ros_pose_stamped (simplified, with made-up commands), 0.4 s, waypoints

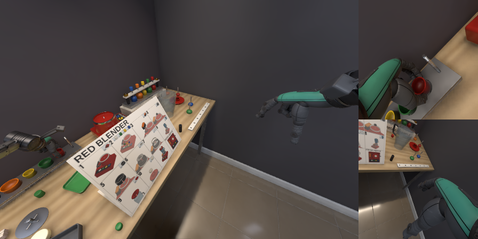R 380 -293 330, 0 0 -100, 97 26 0, 96, tips 15 -12 123, 23 106 124, 6 106 125, -10 40 66, -21 39 60. L 486 631 50, 2 0 -100, -69 -72 -2, 35, tips 15 -21 124, 24 -71 125, 7 -71 125, -10 -43 56, -22 -42 51. Base. Head 0 36. Camera 110 0 573, 78 0 -63, 0 -100 0
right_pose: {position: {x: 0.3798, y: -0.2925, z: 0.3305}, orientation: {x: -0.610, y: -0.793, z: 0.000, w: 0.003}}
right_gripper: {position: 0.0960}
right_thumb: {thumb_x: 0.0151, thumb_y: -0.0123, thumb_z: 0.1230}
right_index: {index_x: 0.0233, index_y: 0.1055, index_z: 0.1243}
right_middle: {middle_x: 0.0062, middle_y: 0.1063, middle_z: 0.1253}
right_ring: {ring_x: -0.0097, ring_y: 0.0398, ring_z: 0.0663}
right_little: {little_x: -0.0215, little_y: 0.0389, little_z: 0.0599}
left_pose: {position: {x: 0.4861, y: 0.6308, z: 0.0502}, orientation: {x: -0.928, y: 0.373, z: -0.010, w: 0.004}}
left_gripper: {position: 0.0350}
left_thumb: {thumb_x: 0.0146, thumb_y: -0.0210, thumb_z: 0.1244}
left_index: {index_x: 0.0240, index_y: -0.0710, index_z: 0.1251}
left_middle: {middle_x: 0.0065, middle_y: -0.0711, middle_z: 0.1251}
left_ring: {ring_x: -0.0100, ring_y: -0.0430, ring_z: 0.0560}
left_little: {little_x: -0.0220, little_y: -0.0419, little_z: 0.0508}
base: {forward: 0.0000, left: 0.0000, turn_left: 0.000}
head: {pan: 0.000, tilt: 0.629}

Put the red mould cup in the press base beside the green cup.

right_pose: {position: {x: 0.3800, y: -0.2927, z: 0.3303}, orientation: {x: -0.610, y: -0.793, z: 0.000, w: 0.003}}
right_thumb: {thumb_x: 0.0149, thumb_y: -0.0120, thumb_z: 0.1231}
right_index: {index_x: 0.0231, index_y: 0.1056, index_z: 0.1243}
right_middle: {middle_x: 0.0059, middle_y: 0.1063, middle_z: 0.1253}
right_ring: {ring_x: -0.0098, ring_y: 0.0398, ring_z: 0.0661}
right_little: {little_x: -0.0213, little_y: 0.0389, little_z: 0.0599}
left_pose: {position: {x: 0.4873, y: 0.6304, z: 0.0425}, orientation: {x: -0.928, y: 0.373, z: -0.006, w: -0.002}}
left_gripper: {position: 0.0205}
left_thumb: {thumb_x: 0.0150, thumb_y: -0.0309, thumb_z: 0.1229}
left_index: {index_x: 0.0227, index_y: -0.0664, index_z: 0.1241}
left_middle: {middle_x: 0.0064, middle_y: -0.0661, middle_z: 0.1238}
left_ring: {ring_x: -0.0103, ring_y: -0.0425, ring_z: 0.0558}
left_little: {little_x: -0.0216, little_y: -0.0420, little_z: 0.0507}
base: {forward: 0.0000, left: -0.0001, turn_left: 0.000}
head: {pan: -0.003, tilt: 0.626}
